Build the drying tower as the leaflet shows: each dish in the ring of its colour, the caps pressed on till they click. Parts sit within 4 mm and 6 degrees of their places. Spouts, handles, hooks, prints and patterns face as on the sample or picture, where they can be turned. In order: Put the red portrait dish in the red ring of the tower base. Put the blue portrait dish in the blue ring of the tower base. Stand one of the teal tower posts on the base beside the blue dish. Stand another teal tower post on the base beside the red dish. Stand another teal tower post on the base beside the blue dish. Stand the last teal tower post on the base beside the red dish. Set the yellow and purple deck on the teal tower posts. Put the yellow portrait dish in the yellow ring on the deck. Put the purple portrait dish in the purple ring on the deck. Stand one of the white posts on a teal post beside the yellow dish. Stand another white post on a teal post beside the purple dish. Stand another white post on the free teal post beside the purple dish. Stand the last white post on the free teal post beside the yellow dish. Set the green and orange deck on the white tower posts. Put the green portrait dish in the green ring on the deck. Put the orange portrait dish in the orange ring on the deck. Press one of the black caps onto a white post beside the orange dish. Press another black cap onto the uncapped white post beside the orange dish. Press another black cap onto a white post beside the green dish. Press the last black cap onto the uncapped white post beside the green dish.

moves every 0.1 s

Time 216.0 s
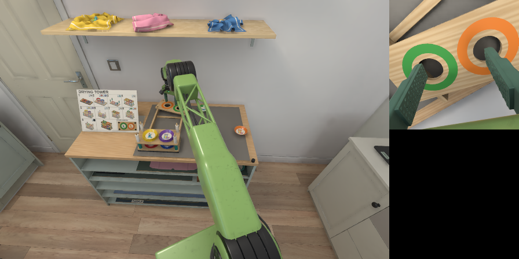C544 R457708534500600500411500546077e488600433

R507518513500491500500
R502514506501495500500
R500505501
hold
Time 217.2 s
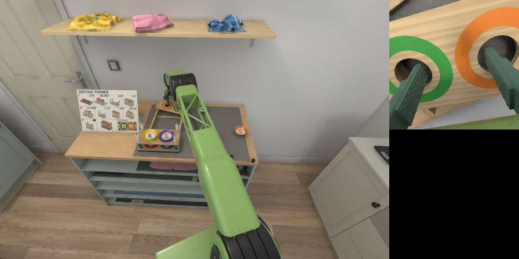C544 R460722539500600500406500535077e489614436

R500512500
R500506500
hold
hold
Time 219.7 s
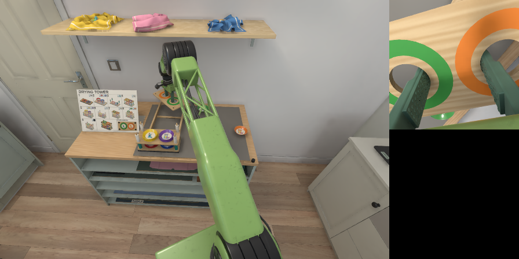C544 R457693521500600500438500579062e488573424

R496494479500518500500
R497495478500519500500
R497496478500519500500
R497498478499518500500
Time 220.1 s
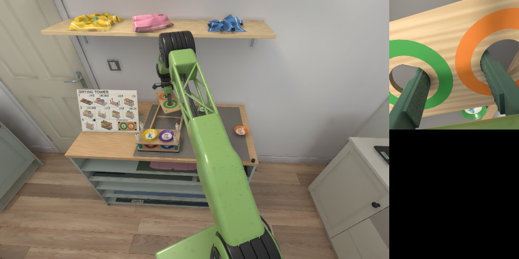C544 R456691512500600501460499592062e486563420

R496497478499518500500
R496498478500519500500
R497497478500519500500
R497497479500518500500
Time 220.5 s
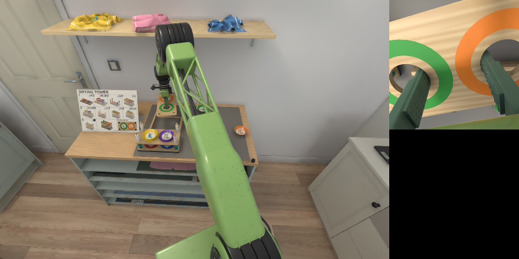C544 R454690502500600501489499599062e485556415

R496498479499518500500
R496498478499518500500
R497498478500519500500
R497497478500519500500
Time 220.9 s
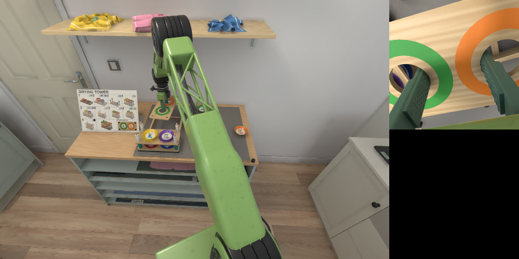C544 R453690491500600500521500598062e483549410

R497497478500518500500
R496498478499518500500
R496498478499518500500
R497497478500519500500
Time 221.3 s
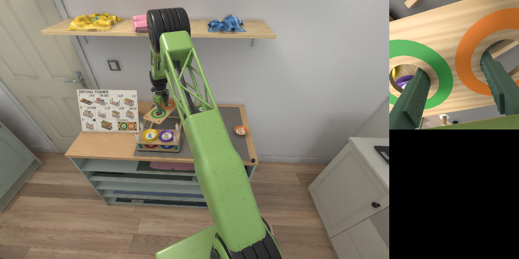C544 R451689481500600500548500588062e482544406

R497497478500519500500
R497498478500518500500
R497498478500518500500
R496497478500519500500
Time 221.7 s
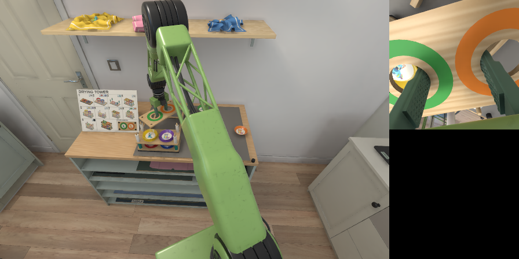C544 R450688472500600501572500570062e480538401

R496498478499519500500
R497499479499518500500
R497498478500518500500
R496498478500518500500
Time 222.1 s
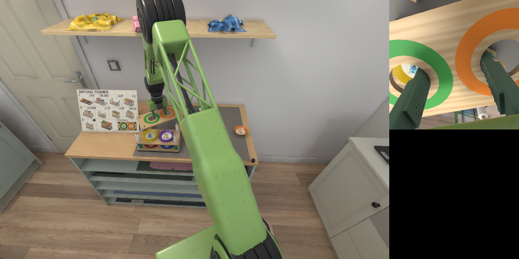C544 R448687462500600500589500546062e478533397

R496499478500518500500
R497500478499519500500
R497499478500519500500
R497501479500518500500
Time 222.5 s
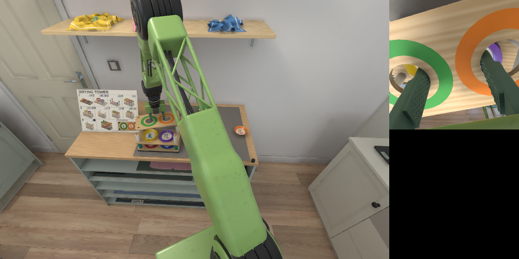C544 R447687452500600500598500518062e476529392

R496502479500517500500
R497503483499514500500
R499504488499510500500
R500504495500505500500
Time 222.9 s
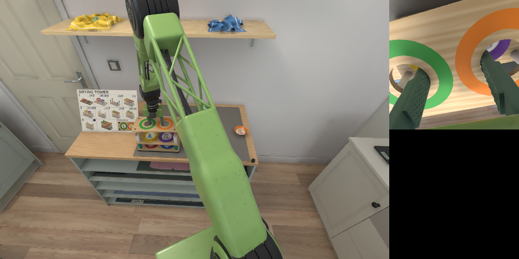C544 R445689445500600500600500496062e474528390

R500502498
R500500499
R500500500500500500500
hold
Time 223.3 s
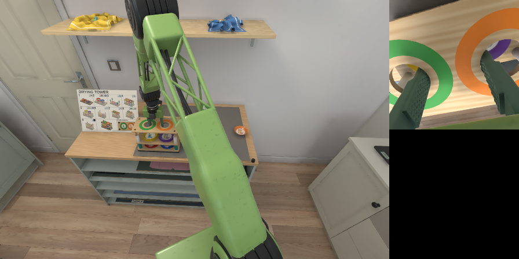C544 R445689444500600500600500495062e474528390

R500502500
R500507500
R499510500500501500500
R499511500
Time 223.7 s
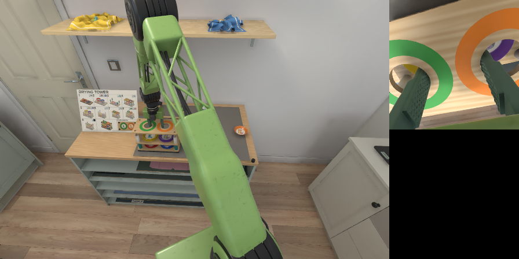C544 R445692444500600500600500494062e473530391

R500511500
R500511500
R500510500
R500508500
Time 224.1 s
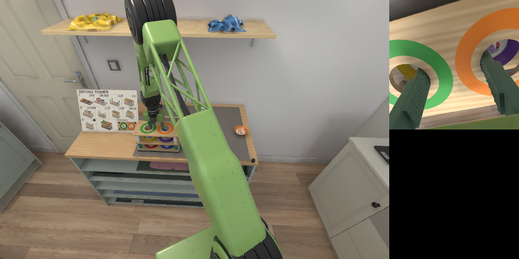C544 R445697444500600500600500494062e472533394

R500506500
hold
hold
hold
R500500500
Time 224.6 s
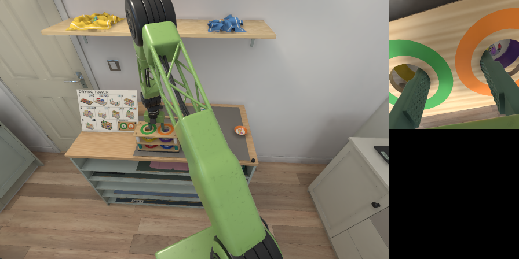C544 R445699444500600500600500494062e472534394

hold
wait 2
R500500500500500500513
hold
hold
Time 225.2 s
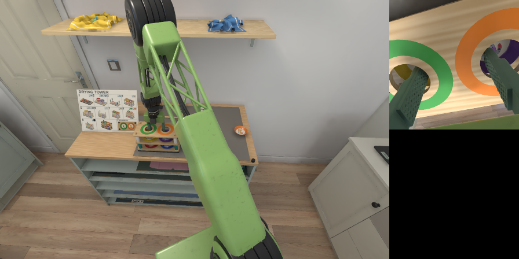C544 R445699444500600500600500494075e472534394

hold
hold
R500495500
R500489500
R502479502
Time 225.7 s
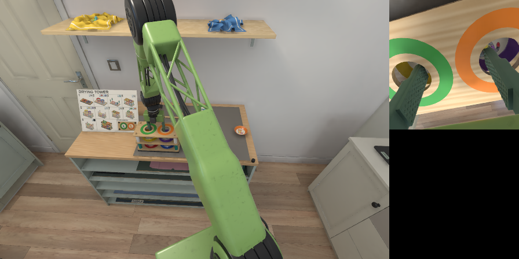C544 R445696444500600500600500494075e472533393

R505470506500500500529
R512470514
R520479525
R526491535
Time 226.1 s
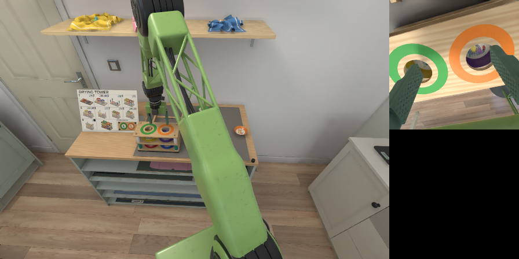C544 R450685451500600500600500494098e479527391

R531499539
R532506541
R532511541
R532513540
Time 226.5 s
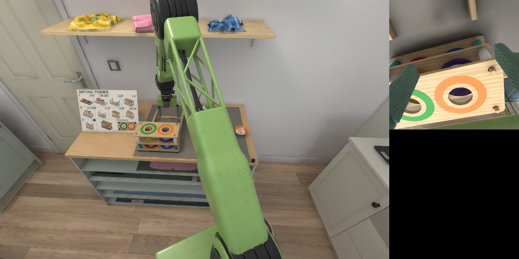C544 R464687468500600499600500494104e489533401

R532513541
R532513541
R531513541501499500500
R532513540
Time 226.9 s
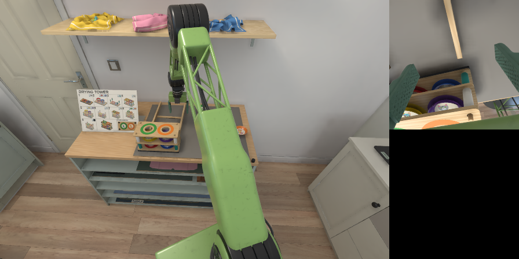C544 R479692487500600499600500495104e499543412

R532513540
R532514540
R531514540
R531513541
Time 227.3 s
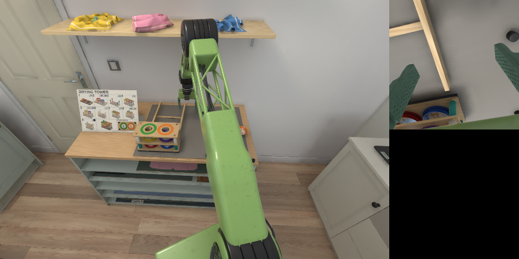C544 R493698505500600500600500495104e508556422

R532513541
R532514540
R531515539
R531517539
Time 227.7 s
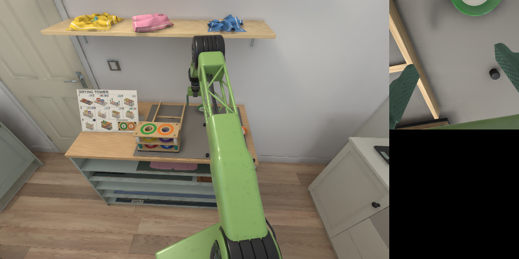C544 R507704523500600499600500495104e518572431

R530519539
R527522535
R522525529
R514522518
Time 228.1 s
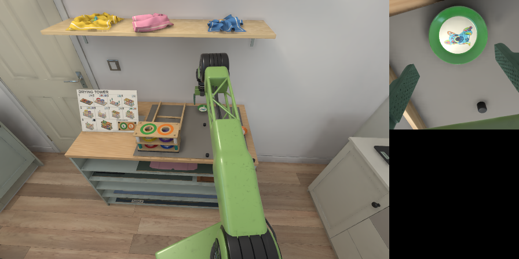C544 R519714538500600499600500495104e526593438

R506517509
R501508503
hold
hold
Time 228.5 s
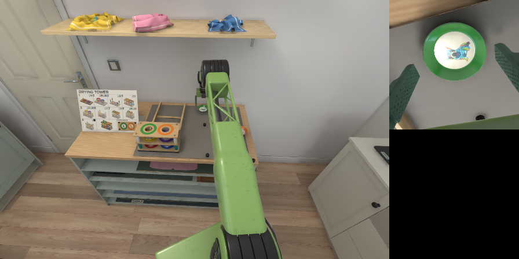C544 R521719540500600500600500495104e527598440

hold
R500504500
R500510499
R500515499
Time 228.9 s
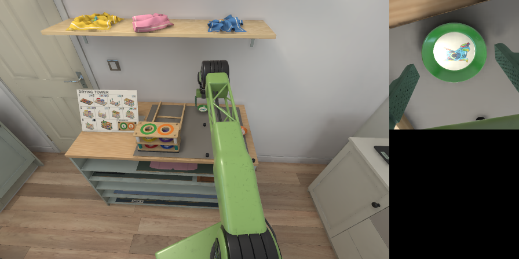C544 R521721540500600500600500495104e527600440

R500516500
R500514500
R500510500
R500505500
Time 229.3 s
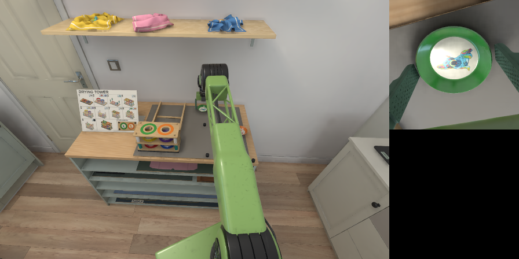C544 R521727540500600500600500495104e527604441

hold
R500500500500500500480
hold
hold
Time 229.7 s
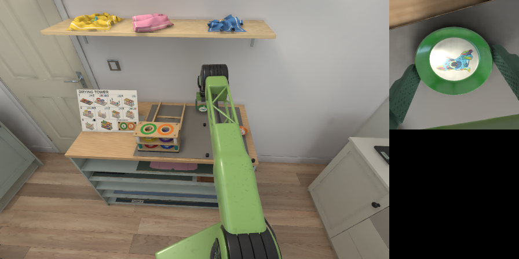C544 R521727540500600500600500495097e527604441

hold
hold
hold
R500500500500500500493
R500499500500500500504
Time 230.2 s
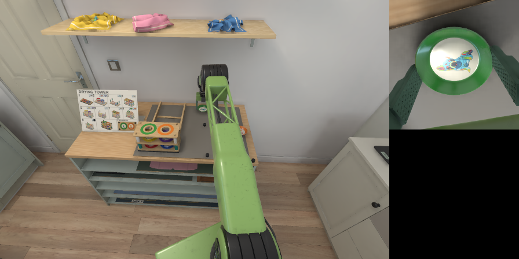C544 R521727540500600500600500495089e527604441

R500497500
R500492500
R499487499
R494479494500503500500
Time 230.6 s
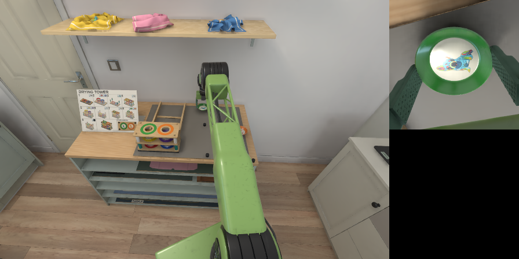C544 R520723539500600500600500494089e526602440

R488473487500507500500
R479469478500510500500
R473472471499513500500
R469476466499514500500
